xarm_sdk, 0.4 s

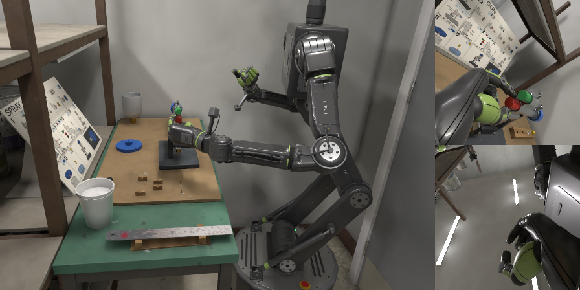R 290 -51 306, 64 30 70, -51 85 10, 5, tips 18 33 106, 18 62 108, 7 44 74, -10 40 66, -21 39 59. L 455 247 175, 28 -96 1, -96 -28 1, 0, tips 4 -39 124, 27 -62 127, 7 -44 69, -10 -42 62, -21 -41 56. Base. Camera 242 1243 534, 7 -91 -40, -99 -10 4
right.set_servo_cartesian([289.5, -51.3, 305.9, 8.1, 44.7, 36.6])
right.set_gripper_position(43)
right.move_thumb(17.5, 32.9, 106.2)
right.move_index(18.1, 61.6, 108.2)
right.move_middle(6.5, 44.0, 74.3)
right.move_ring(-9.9, 40.0, 65.8)
right.move_little(-21.0, 38.9, 59.4)
left.set_servo_cartesian([455.1, 246.7, 174.7, 24.5, -89.2, 81.7])
left.set_gripper_position(0)
left.move_thumb(3.7, -38.8, 124.0)
left.move_index(26.7, -61.8, 126.5)
left.move_middle(7.0, -44.4, 69.0)
left.move_ring(-9.7, -42.3, 62.2)
left.move_little(-21.5, -40.7, 55.7)
base.move(0.0, 0.0, 0.0)

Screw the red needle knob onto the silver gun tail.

right.set_servo_cartesian([289.2, -51.4, 305.9, 8.1, 44.7, 36.6])
right.move_thumb(18.0, 32.7, 106.3)
right.move_index(18.0, 62.0, 108.2)
right.move_middle(6.5, 44.1, 74.5)
right.move_little(-20.7, 38.9, 59.5)
left.set_servo_cartesian([454.5, 246.2, 174.8, 20.2, -89.2, 85.8])
left.set_gripper_position(88)
left.move_thumb(9.6, -29.8, 124.0)
left.move_index(20.6, -67.1, 125.9)
left.move_middle(6.9, -44.4, 68.3)
left.move_ring(-9.8, -42.3, 62.4)
left.move_little(-21.2, -40.7, 55.6)
